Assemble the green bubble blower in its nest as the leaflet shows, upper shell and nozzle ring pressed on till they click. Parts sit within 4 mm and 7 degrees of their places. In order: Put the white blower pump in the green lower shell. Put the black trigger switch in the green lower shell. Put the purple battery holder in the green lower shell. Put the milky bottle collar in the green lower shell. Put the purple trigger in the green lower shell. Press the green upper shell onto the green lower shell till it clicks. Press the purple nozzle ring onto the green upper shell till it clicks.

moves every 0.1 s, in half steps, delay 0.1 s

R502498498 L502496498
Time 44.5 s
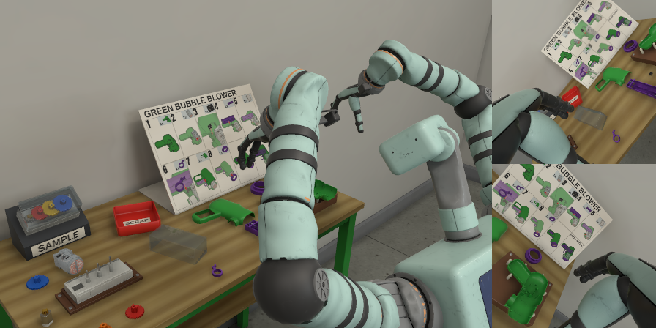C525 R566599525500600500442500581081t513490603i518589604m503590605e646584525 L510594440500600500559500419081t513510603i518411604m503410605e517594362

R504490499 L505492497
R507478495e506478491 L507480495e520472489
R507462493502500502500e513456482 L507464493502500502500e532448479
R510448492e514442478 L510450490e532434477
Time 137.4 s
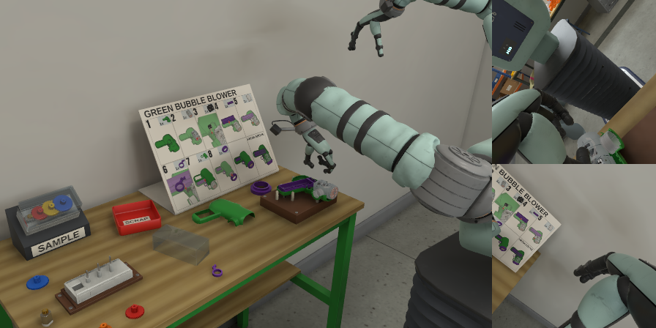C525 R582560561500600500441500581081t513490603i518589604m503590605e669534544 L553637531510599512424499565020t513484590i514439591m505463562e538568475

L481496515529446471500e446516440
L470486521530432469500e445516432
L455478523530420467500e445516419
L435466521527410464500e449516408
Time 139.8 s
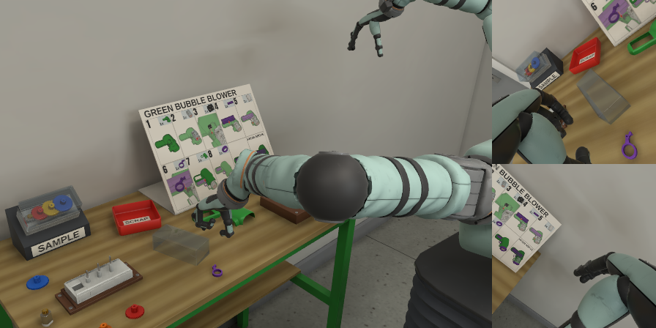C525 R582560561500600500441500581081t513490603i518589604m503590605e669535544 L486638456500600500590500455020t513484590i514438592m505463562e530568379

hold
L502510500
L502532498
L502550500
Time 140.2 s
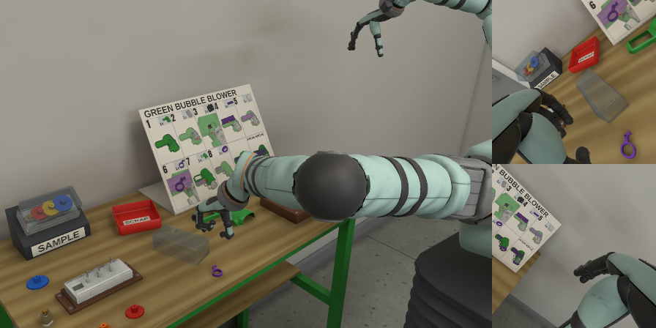C525 R582560560500600500441500581081t513490603i518589604m503590605e669535544 L486641456500600500590500455020t513484590i514438592m505463562e530568380

L502562500
L504558501
L504544499
L502526498
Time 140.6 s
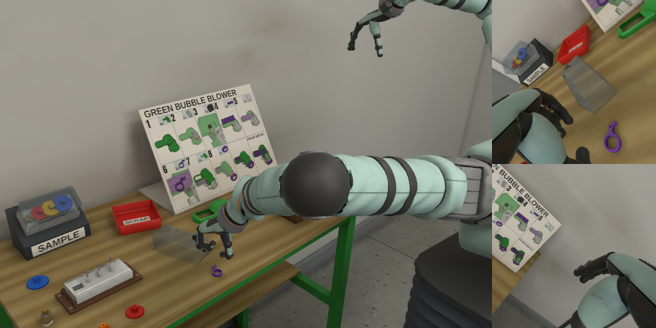C525 R582560561500600500441500581081t513490603i518589604m503590605e669535544 L486654457500600500589500455020t513484590i514438592m505463562e526570384

L504510499
hold
hold
hold
hold
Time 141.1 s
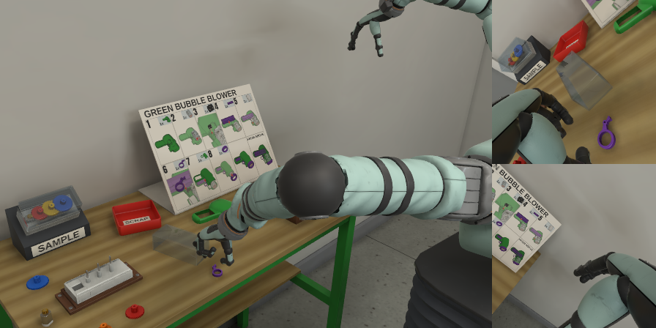C525 R582560560500600500441500581081t513490603i518589604m503590605e669535544 L486657456500600500589500455020t513484590i514438592m505463562e525571386

hold
L502494502
hold
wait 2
L507518507
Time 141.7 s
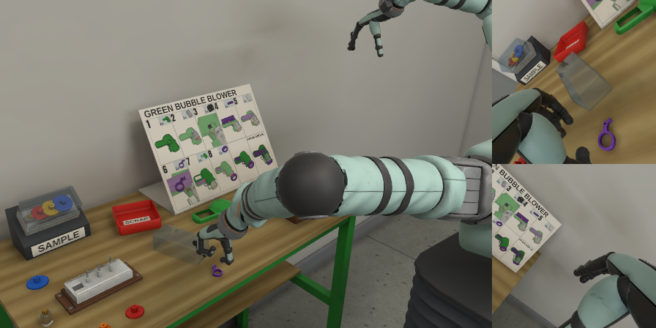C525 R582560560500600500441500581081t513490603i518589604m503590605e669535544 L486656457500600500590500455020t513484590i514438592m505463562e525571386

L512540514
L510544510
L505536505
L504528501
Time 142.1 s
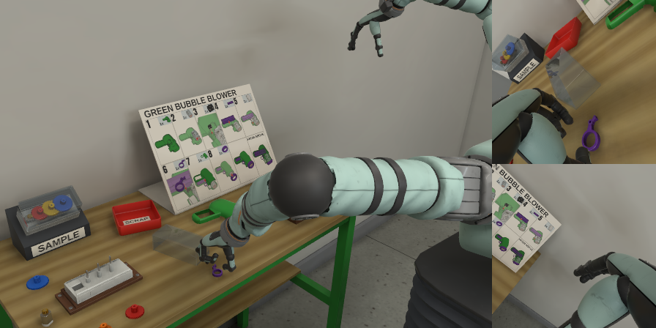C525 R582560561500600500441500581081t513490603i518589604m503590605e669535544 L487664459500600500589500455020t513484590i514438592m505463562e522574390

L504518499
L504508499
hold
hold
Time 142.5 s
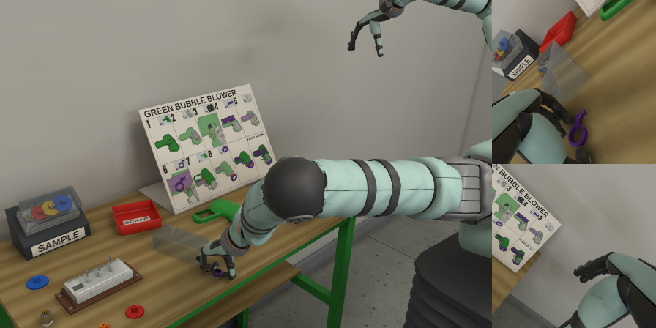C525 R582560560500600500441500581081t513490603i518589604m503590605e669535544 L487668459500600500589500455020t513484590i514438591m505463562e520576393

L502500500498502500500
hold
Lt501500500
Lt501497500i500502501
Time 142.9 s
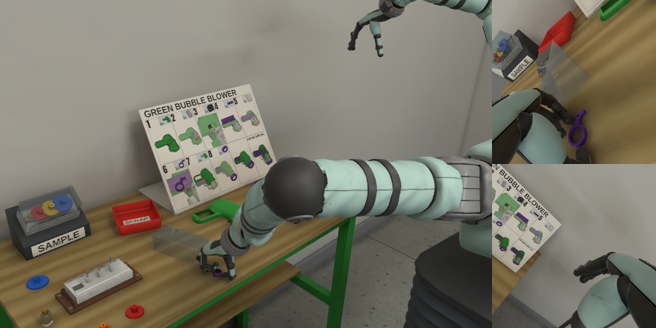C525 R582560560500600500441500581081t513490603i518589604m503590605e669535544 L487668459500600500589500455020t513484590i514438591m505463562e520576393

Lt501495500i500504501
L502502498
Li500504501
Li500504501
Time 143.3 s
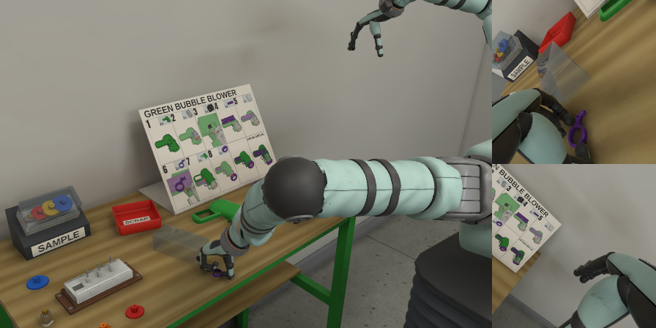C525 R582560560500600500441500581081t513490603i518589604m503590605e669535544 L487668459500600500589500455015t514480590i514440591m505463562e520576393

Lt500498501i500504501
Li500504501
Lt500497500i500504501
Li500504501
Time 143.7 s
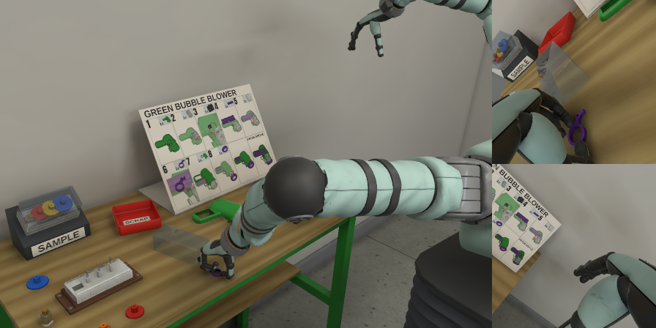C525 R582560560500600500441500581081t513490603i518589604m503590605e669535544 L487668459500600500589500455011t514478591i514445591m505463562e520576393

L502496498t500501500i500501500
L504488499t500500499i500501499m500500498
L502478498i500501499m500500497
L502466498t500497499i500502499
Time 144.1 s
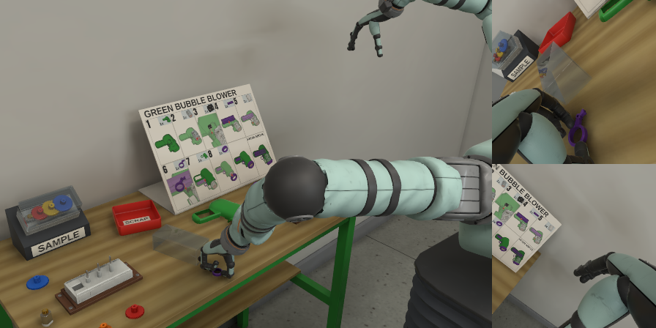C525 R582560561500600500441500581081t513490603i518589604m503590605e669535544 L487667459500600500589500455011t514478590i515446591m505463561e520576392

L504462499i500502500m500500498
L504466499m500500498
L502478500
Li500503499
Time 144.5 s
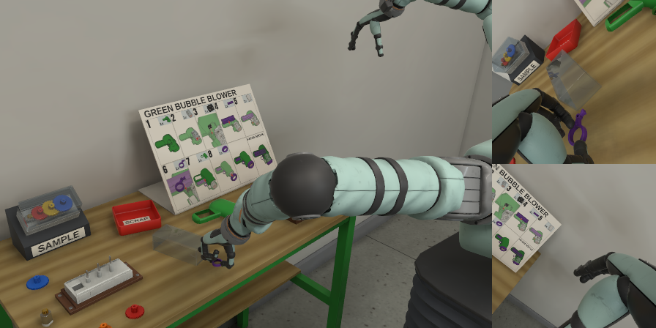C525 R582560560500600500441500581081t513490603i518589604m503590605e669535544 L488661459500600500589500455010t514477590i515446591m505463558e522573389

hold
hold
L504488499
L504476499
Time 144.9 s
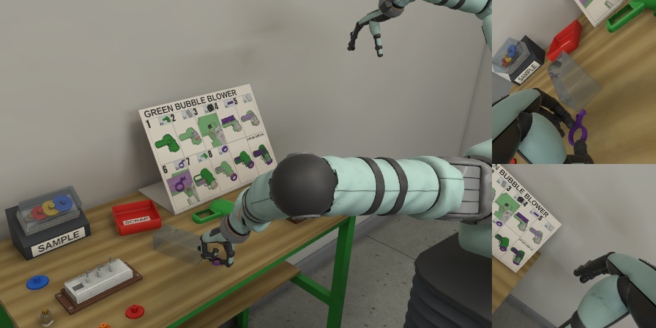C525 R582560560500600500441500581081t513490603i518589604m503590605e669535544 L487660459500600499589500455009t514477590i515446591m505463558e523573389

L502460498
L502444500
L506420503
L512408510500502500500
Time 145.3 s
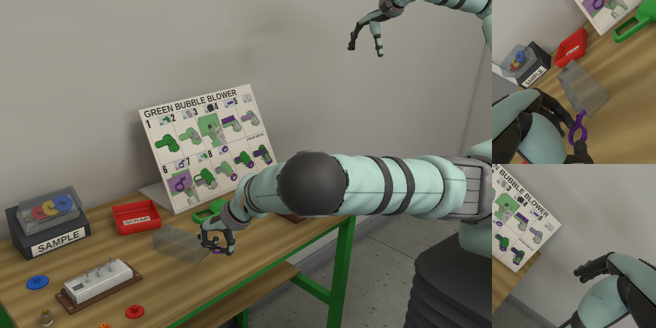C525 R582560560500600500441500581081t513490603i518589604m503590605e669535544 L488650459500600500589500455009t514477590i515446591m505463558e525570386

L535430534500510500500
L558462563502518500500
L570484577502520500500
L573494580502520500500
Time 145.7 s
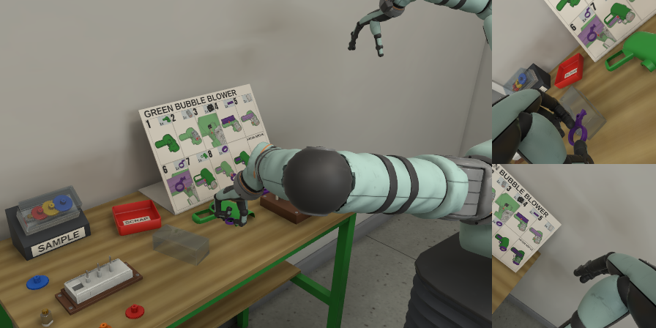C525 R582560560500600500441500581081t513490603i518589604m503590605e669535544 L496638469500600501585501447009t514477590i515446591m505463558e526568385

L574498578502522500500
L574498576502522500500
L574496576502522500500
L574496578502522498500e476506581
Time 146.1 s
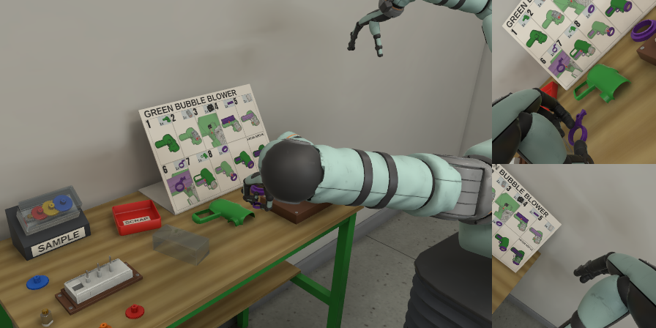C525 R582560560500600500441500581081t513490603i518589604m503590605e669535544 L512638486499600501575501434009t514477590i515446591m505463558e519571397

L573496580502522498500
L574496578502522500500
L574496578502522500500
L574496578502522500500
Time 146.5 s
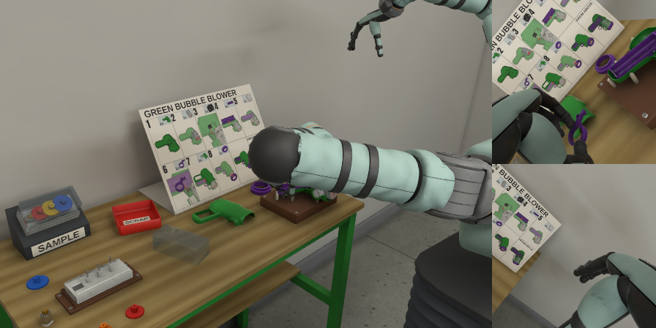C525 R582560561500600500441500581081t513490603i518589604m503590605e669534544 L528638504500600502563502422009t514477590i515446591m505463558e515573415

L574496576502522500500
L572500576504520501500
L562514566504518499500
L550528551502516498500
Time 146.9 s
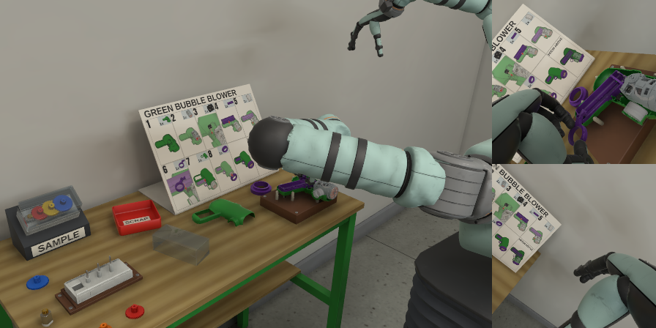C525 R582560561500600500441500581081t513490603i518589604m503590605e669534544 L543639521500600503550503413009t514477590i515446591m505463558e515576435

L528538527e507528540
L509540506502502500500e503524519
L502524498
hold
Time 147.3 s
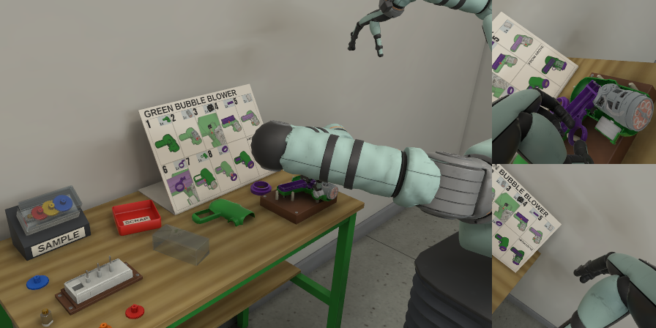C525 R582560561500600500441500581081t513490603i518589604m503590605e669534544 L548647526501600504545503411009t514477590i515446591m505463558e517582445

L500498498
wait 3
L500498498
hold
L500498498
hold
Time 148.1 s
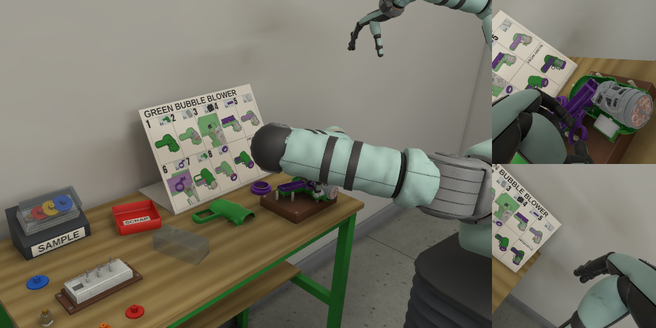C525 R582560561500600500441500581081t513490603i518589604m503590605e669535544 L548648526501600504545503411009t514477590i515446591m505463558e517582445

hold
L500498510502504500500
L498502522502508498500
L497504526502508498500
L498506522504508501500
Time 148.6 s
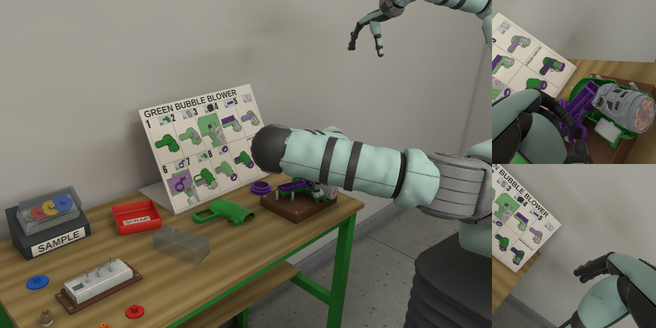C525 R582560560500600500441500581081t513490603i518589604m503590605e669535544 L547648529501600505543504410009t514477590i515446591m505463558e517583445

L500508514
L499510506
hold
L502500498
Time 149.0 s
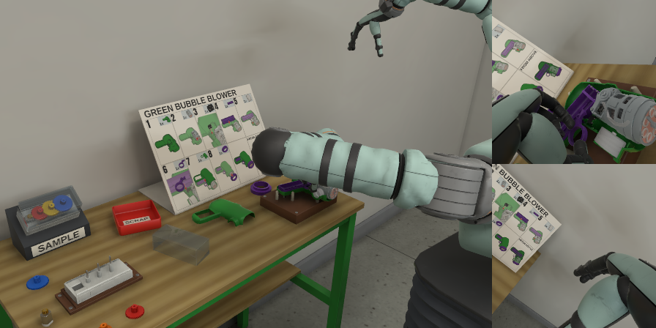C525 R582560561500600500441500581081t513490603i518589604m503590605e669535544 L546651532501600506539505408009t514477590i515446591m505463558e517586447

hold
hold
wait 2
L502498500500500498500
L500500502
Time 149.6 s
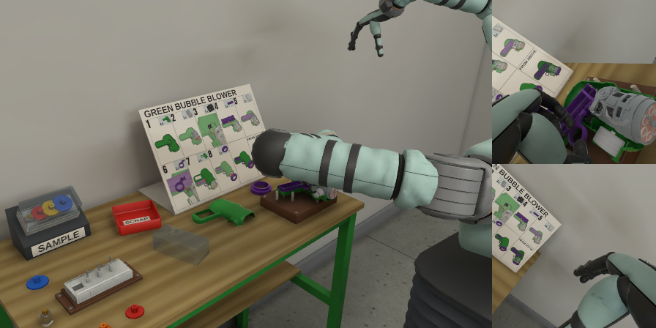C525 R582560561500600500441500581081t513490603i518589604m503590605e669535544 L546651532502600506539505408009t514477590i515446591m505463558e517586447

hold
L500498500
L500498500
hold
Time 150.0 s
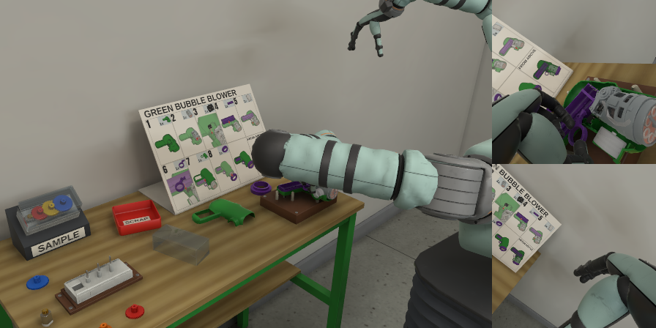C525 R582560561500600500441500581081t513490603i518589604m503590605e669535544 L546652533502600507539505408009t514477590i515446591m505463558e517586447

L500498500
L502498500
hold
L502498500
hold
L500498498
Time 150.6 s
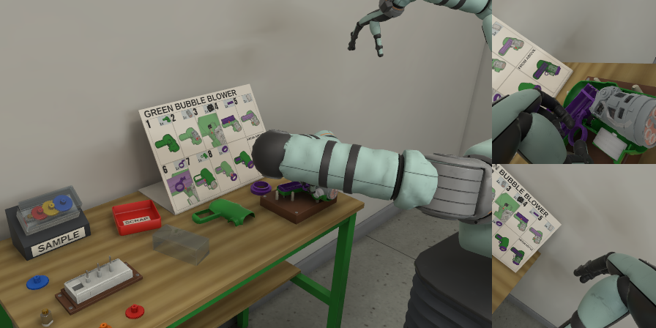C525 R582560561500600500441500581081t513490603i518589604m503590605e669535544 L546652533502600507539505408009t514477590i515446591m505463558e517587448

L500498498
L500498498
hold
L502500498500498500500
L504500499500496500500
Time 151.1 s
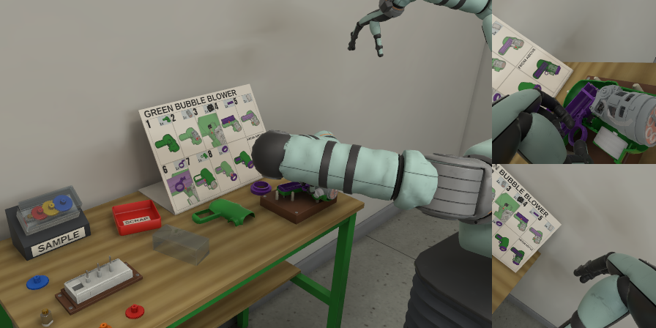C525 R582560561500600500441500581081t513490603i518589604m503590605e669535544 L546652533502600507539505408009t514477590i515446591m505463558e517587447

L504498499500492500500
L505498497500490500500
L505498497500490500500
L504498499500492500500
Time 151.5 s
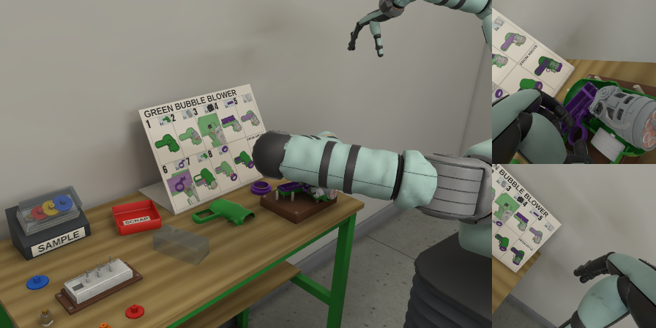C525 R582560561500600500441500581081t513490603i518589604m503590605e669535544 L546653533502600507544505410009t514476590i515446591m505463558e517587448

hold
L502496498
hold
hold
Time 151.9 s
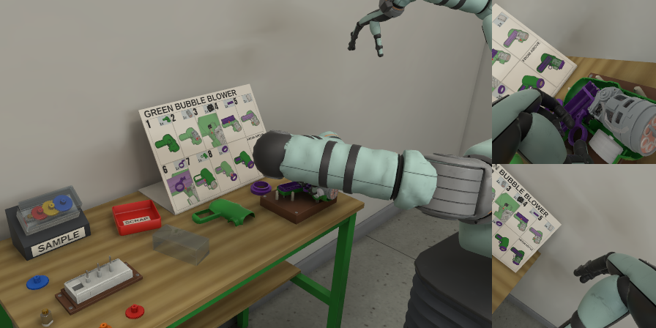C525 R582560561500600500441500581081t513490603i518589604m503590605e669535544 L546653533502600507547505412009t514476590i515446591m505463558e518588449

Lt500499500
Lt500499500i500501500
Lt500501500i500499500
Lt500502500
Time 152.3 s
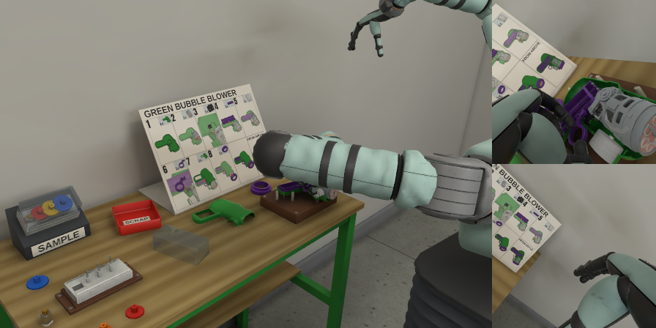C525 R582560561500600500441500581081t513490603i518589604m503590605e669535544 L546653533502600507547505412009t514477590i515446592m505463558e518588449

Lt500503500i500498500
Li500497500
Lt500502500i500496500m500500501
hold
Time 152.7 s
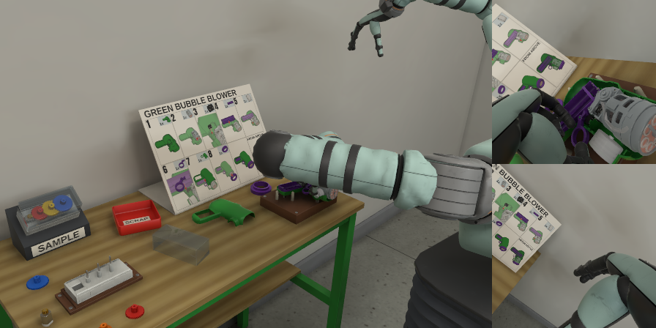C525 R582560561500600500441500581081t513490603i518589604m503590605e669535544 L546653533502600507547505412013t514479590i514443592m505463558e518588449

Lm500500502
hold
hold
hold
L502486498
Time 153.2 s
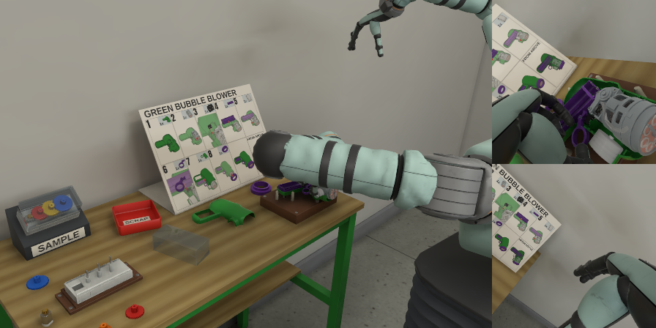C525 R582560561500600500441500581081t513490603i518589604m503590605e669535544 L546653533502600507547505412016t514480590i514441592m505463560e518588449

L502470498
L502446498m500500501
L502428498m500500502
L502430498
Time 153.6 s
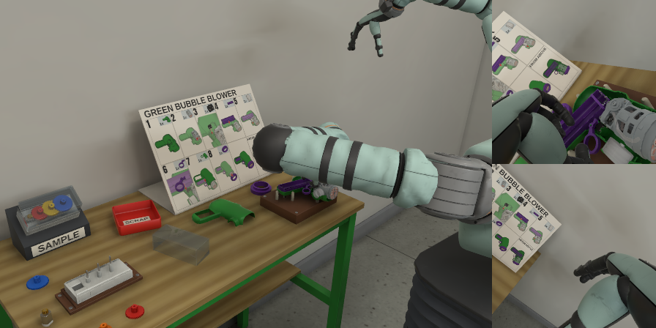C525 R582560561500600500441500581081t513490603i518589604m503590605e669535544 L546645533502600507547505412016t514480590i514440592m505463560e518584448

L500446498
L502470500m500500501
L502488500
hold
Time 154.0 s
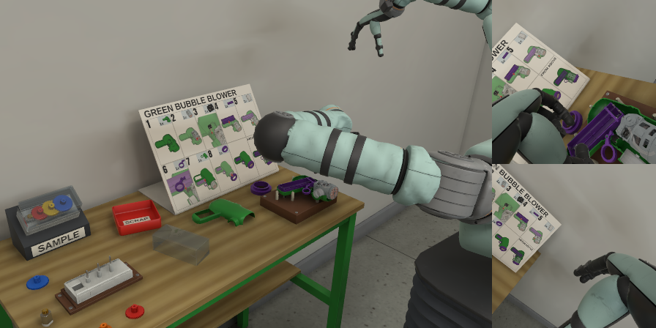C525 R582560561500600500441500581081t513490603i518589604m503590605e669535544 L546636533502600507547505412016t514480590i514440592m505464562e518578447

hold
hold
Lt500502503i499497504m500500503
Lt500510510i499488511m499499517
L502498498t501521513i502477512m498481535
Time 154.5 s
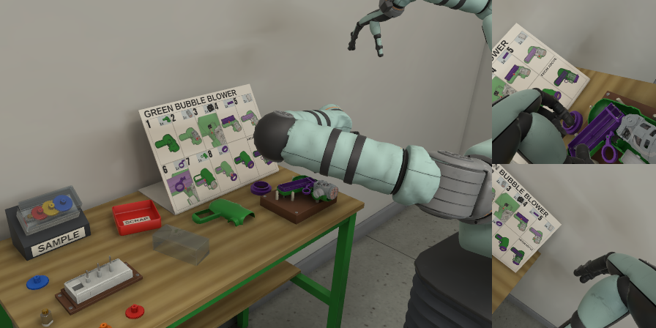C525 R582560561500600500441500581081t513490603i518589604m503590605e669535544 L546636533502600507547505412018t514482592i514438594m505464564e518578447

Lt501525510i503478508m498453538
Lt500519503i504484501m499454524
Lt498510499m500465507
Lt498505499m500484500
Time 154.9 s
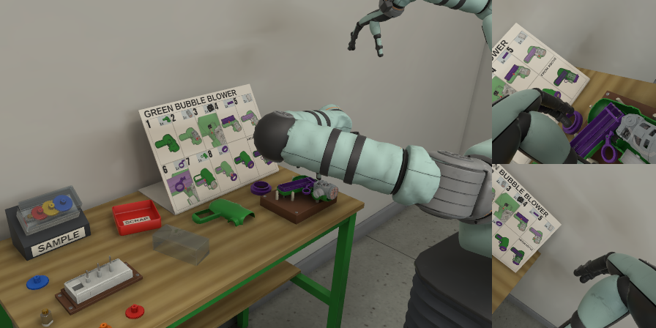C525 R582560561500600500441500581081t513490603i518589604m503590605e669535544 L546636533502600507547505412077t515507604i517412605m503421606e518578447

hold
Lm500497500
hold
L492498497500506502500t500495501i500502500m500504500e499496494
L467498494498524502500m500505500
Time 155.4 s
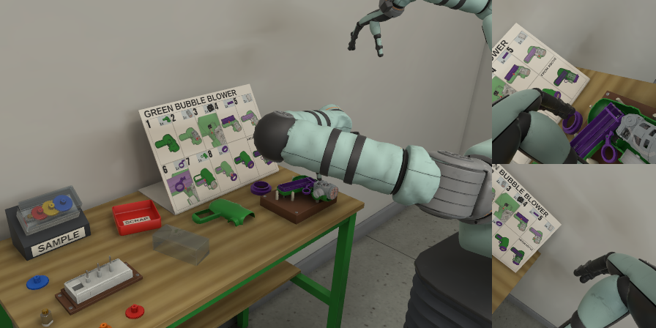C525 R582560561500600500441500581081t513490603i518589604m503590605e669535544 L546636533502600507547505412081t513511603i517414605m503410605e518578447

L441500492496540501500t500495501
L421502488493554503500t500495501i501497499m501500500
L409502488493562503500t500499500i501494498m500501500
L405500487495564503500t500499500
